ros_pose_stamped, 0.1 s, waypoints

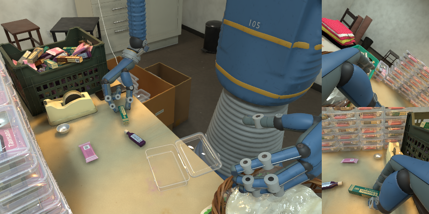R 658 -234 26, 13 52 -85, 97 -25 -1, 12, tips 28 48 199, 29 102 200, 11 70 120, -18 65 106. L 603 377 262, 50 -77 -40, -83 -56 4, 154, tips 26 17 196, 37 -167 199, 7 -168 200, -22 -169 194. Camera 1022 617 703, -45 -66 -60, -82 57 0
right_pose: {position: {x: 0.6584, y: -0.2340, z: 0.0259}, orientation: {x: -0.761, y: -0.587, z: -0.216, w: 0.173}}
right_gripper: {position: 0.0121}
right_thumb: {thumb_x: 0.0275, thumb_y: 0.0478, thumb_z: 0.1986}
right_index: {index_x: 0.0286, index_y: 0.1019, index_z: 0.2003}
right_middle: {middle_x: 0.0109, middle_y: 0.0699, middle_z: 0.1197}
right_ring: {ring_x: -0.0183, ring_y: 0.0646, ring_z: 0.1065}
left_pose: {position: {x: 0.6034, y: 0.3772, z: 0.2619}, orientation: {x: 0.746, y: -0.382, z: 0.474, w: 0.271}}
left_gripper: {position: 0.1536}
left_thumb: {thumb_x: 0.0264, thumb_y: 0.0173, thumb_z: 0.1964}
left_index: {index_x: 0.0371, index_y: -0.1670, index_z: 0.1985}
left_middle: {middle_x: 0.0070, middle_y: -0.1676, middle_z: 0.1996}
left_ring: {ring_x: -0.0221, ring_y: -0.1686, ring_z: 0.1937}

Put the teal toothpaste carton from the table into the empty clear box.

right_pose: {position: {x: 0.6582, y: -0.2340, z: 0.0250}, orientation: {x: -0.760, y: -0.588, z: -0.220, w: 0.168}}
right_gripper: {position: 0.0000}
right_thumb: {thumb_x: 0.0265, thumb_y: 0.0518, thumb_z: 0.1976}
right_index: {index_x: 0.0286, index_y: 0.0979, index_z: 0.1993}
right_middle: {middle_x: 0.0108, middle_y: 0.0696, middle_z: 0.1191}
right_ring: {ring_x: -0.0184, ring_y: 0.0651, ring_z: 0.1057}
left_pose: {position: {x: 0.6036, y: 0.3770, z: 0.2618}, orientation: {x: 0.746, y: -0.382, z: 0.474, w: 0.271}}
